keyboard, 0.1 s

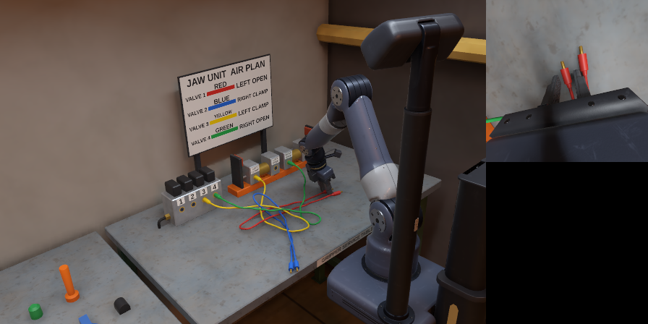R 262 854 1481, 28 95 16, 49 0 -87, 28. Base. Camera 868, -3 43 90, 100 7 0

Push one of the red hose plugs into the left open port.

> x27
